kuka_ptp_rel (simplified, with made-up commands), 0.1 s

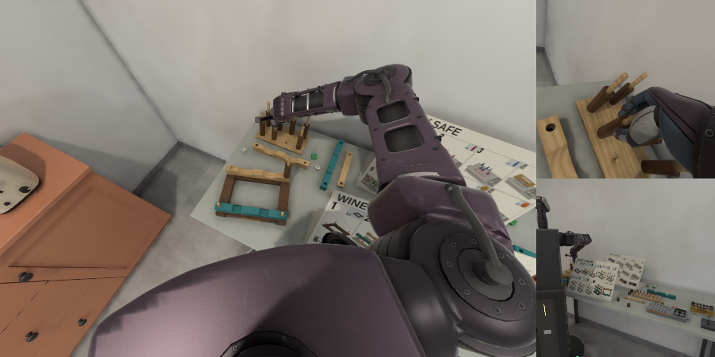R joints 85 30 -122 76 47 -43 87, 616 -164 87, 0 0 -100, 99 -16 0, 17, tips 13 25 104, 20 54 105, 5 55 105, -8 34 50, -17 33 46. Torso joints 723. Base. Camera 113 -17 644, 44 -10 -89, -23 -97 0

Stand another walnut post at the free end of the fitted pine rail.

PTP_REL {A1 1.53, A2 0.63, A3 0.31, A4 2.02, A5 0.92, A6 -1.13, A7 -0.81}
GRIP(2.3)
